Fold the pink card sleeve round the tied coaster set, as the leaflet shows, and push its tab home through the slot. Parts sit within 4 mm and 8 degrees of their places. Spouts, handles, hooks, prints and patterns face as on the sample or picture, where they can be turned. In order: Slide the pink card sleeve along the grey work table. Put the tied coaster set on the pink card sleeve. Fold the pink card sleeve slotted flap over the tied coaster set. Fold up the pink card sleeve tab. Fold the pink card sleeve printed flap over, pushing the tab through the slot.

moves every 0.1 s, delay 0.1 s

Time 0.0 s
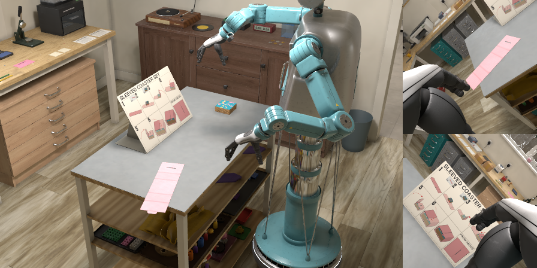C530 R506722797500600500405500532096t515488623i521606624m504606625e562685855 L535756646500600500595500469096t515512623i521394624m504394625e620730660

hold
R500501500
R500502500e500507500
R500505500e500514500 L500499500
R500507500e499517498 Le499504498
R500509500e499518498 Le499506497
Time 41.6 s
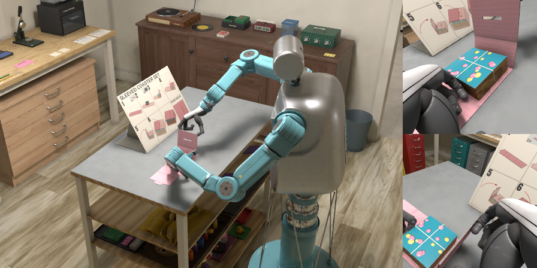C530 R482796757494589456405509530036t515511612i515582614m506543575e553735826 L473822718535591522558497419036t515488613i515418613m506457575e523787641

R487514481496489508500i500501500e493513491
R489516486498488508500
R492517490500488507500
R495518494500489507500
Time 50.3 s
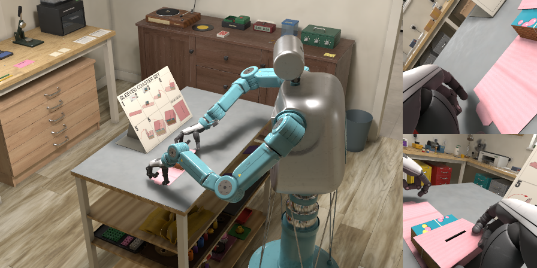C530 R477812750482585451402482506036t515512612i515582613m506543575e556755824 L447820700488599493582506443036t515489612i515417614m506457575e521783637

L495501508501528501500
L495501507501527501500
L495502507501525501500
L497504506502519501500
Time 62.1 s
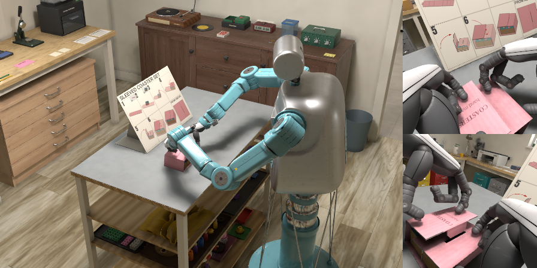C530 R477812750482585451402483507036t515511612i514582615m506543575e556755824 L470806736537586534579490440036t515488612i515418613m506457575e519784654

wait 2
Ri499501500
Ri499501499
Rt501500500
L499502500i500500501
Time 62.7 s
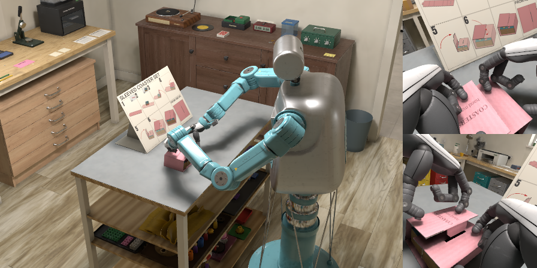C530 R477812750482585451402484507036t515512612i515583613m506543575e556755824 L470806736537586534579490440036t515488612i515417613m506457575e519784654

hold
hold
hold
hold
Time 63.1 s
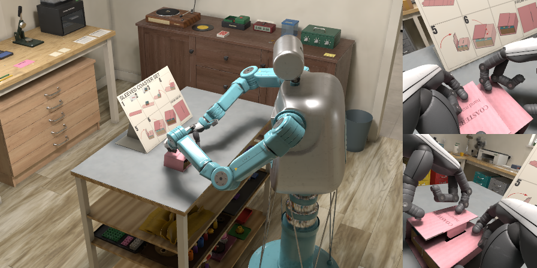C530 R477812750482585451402484507036t515512612i515583613m506543575e556755824 L470807736537586534579490440036t515488612i515418614m506457575e519784654

L499501500500501499500
R500502501500501499500 L499502500500502499500
Ri500500501 L499503500
R499502500 L499504500
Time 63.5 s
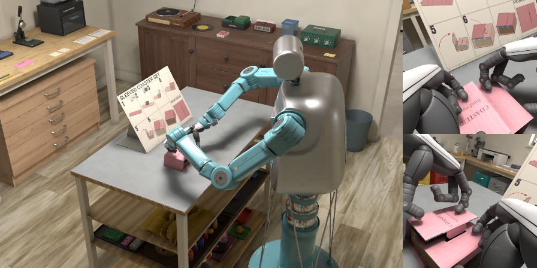C530 R477812750482586451402484507036t515512612i515583613m506543575e556755824 L470807736538586533578489438036t515488612i515418614m506457575e518784654

R499501499 L500504500i500500499
R499501498t500499500 L500503500
R498501497 L499502499
R498501496 L498501497
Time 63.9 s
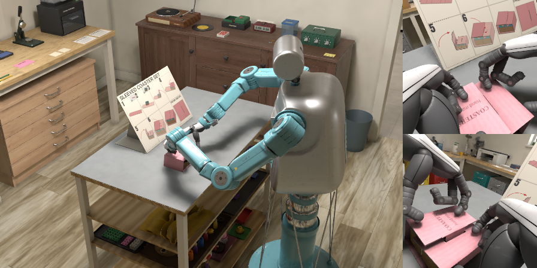C530 R477812750482586451402484508036t515511612i515582613m506543575e556755824 L470808736538586533578489438036t515488612i515418613m506457575e519784654

R498501496500499499500 L497500496
R498501496 L497500496
R498501496t500501500 L497500496i499499501
R498500497 L498500496
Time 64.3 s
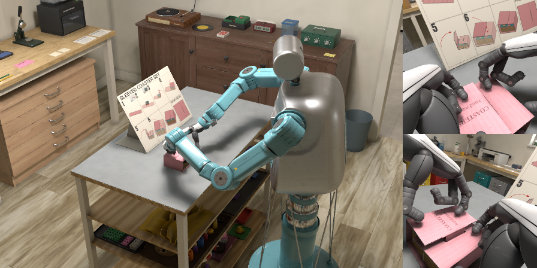C530 R476812749483586451401484507037t515511612i515582614m506543575e555755823 L469808734538586533578489438036t515488612i515418613m506457575e518784654

R499499498
R500498499499502500500i499500500
R500497500499503500500e500499500
R501497500500503500500 L500500500
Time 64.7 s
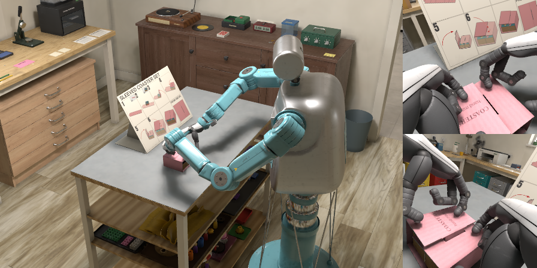C530 R476811748483586451402484508036t515511612i515583614m506543575e554755823 L468808733538586533578489438036t515488612i515418614m506457575e518784653

R500498500
R500499500500501500500
Ri501500500
hold
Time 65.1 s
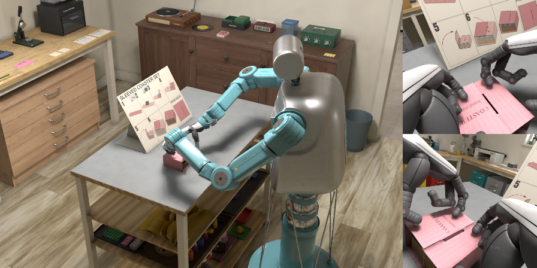C530 R476810748481585452402484511036t515511612i514583614m506543575e554754823 L468808733538586533578489438036t515488612i515418614m506457575e518783653

Li501500500
hold
hold
hold
R501500499
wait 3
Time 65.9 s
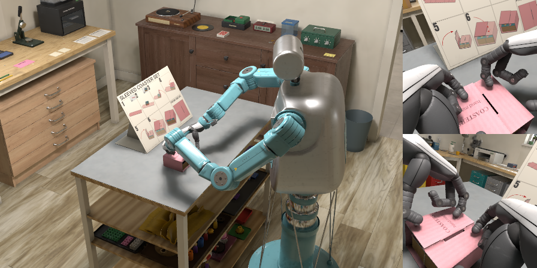C530 R476810748481585452402484511036t515512612i515583614m506543575e554755823 L468808733538586533578489438036t515488612i516418614m506457575e518783653

R500497501 L499497499
R501493502500501499500 L498492497500500501500
R504486505502502498500 L496484490498501504500
R508480508504504497500 L494478482496501506500
R512478511507506495500 L491475474494502509500
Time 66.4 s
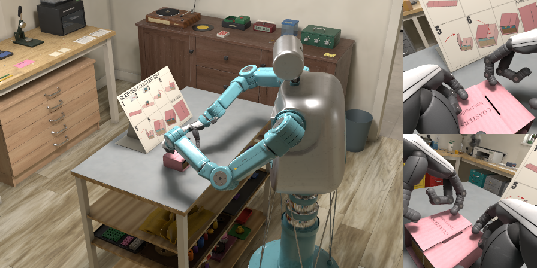C530 R477807749481586453402486512036t515512612i515583614m506543575e555752824 L467805732537587532578490438036t515488612i516418614m506457575e517782652

R514478513509508493500 L490474469492502512500
R515478514510510491500e495472503 L489474467492502513500
R515477514510510491500 L490476469492502512500e492486477
R514477513510509492500 L492482475494502509500
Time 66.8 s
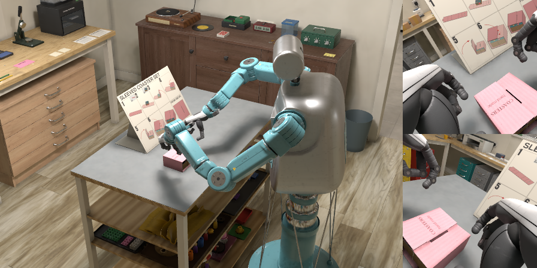C530 R483798755485592465403493522036t515512612i515583614m506543575e554743826 L463794719522595523577497437036t515488612i516418614m506457575e514778644

R513479512509508492500 L495488484496502506500
R511484509507507494500 L497495493
R507490506505505496500 L499498498499500501500
R503495503
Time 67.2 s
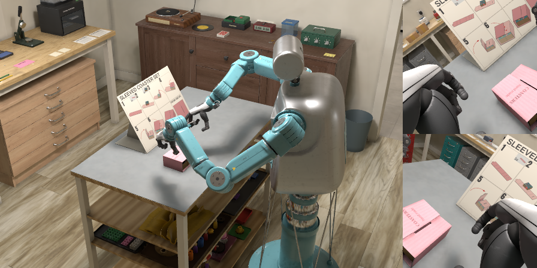C530 R488790760491597477405499532036t515512612i515583614m506543575e552734826 L460789712514598516576500435036t515488612i516418614m506457575e513774638

R501498501501500499500 L500500500
hold
hold
hold
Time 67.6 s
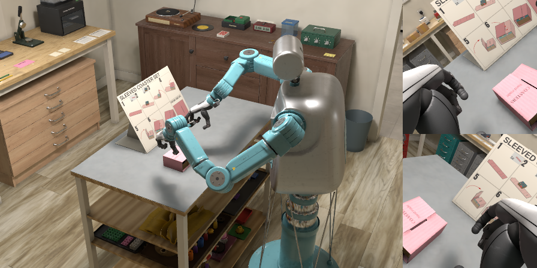C530 R489789761493598480406500535036t515512612i515583614m506543575e552733826 L460788711513598516576500435036t515488612i516418614m506457575e513774638

hold
hold
hold
L500499500
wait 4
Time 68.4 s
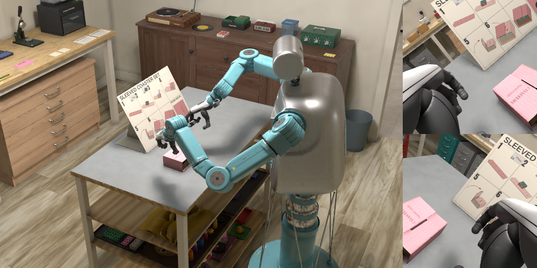C530 R489789761493598480406500535036t515512612i515583614m506543575e552733826 L460788711513598516576500435036t515488612i516418614m506457575e513774638

hold
hold
hold
hold
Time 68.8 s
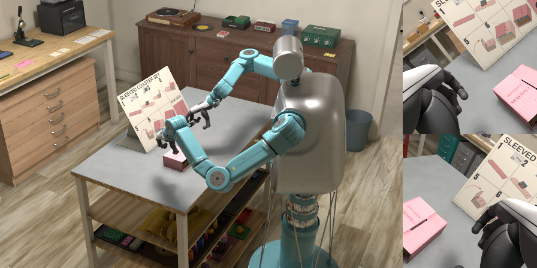C530 R489789761493598480406500535036t515512612i515583614m506543575e552733826 L460788711513598516576500435036t515488612i516418614m506457575e513774638

hold
hold
hold
hold
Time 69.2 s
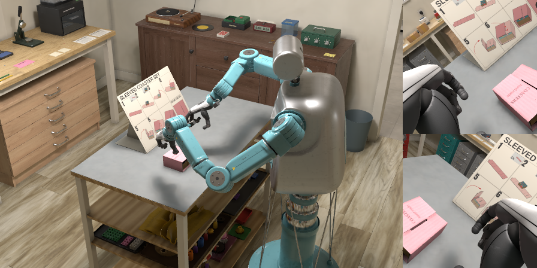C530 R489789761493598480406500535036t515512612i515583614m506543575e552733826 L460788711513598516576500435036t515488612i516418614m506457575e513774638

done
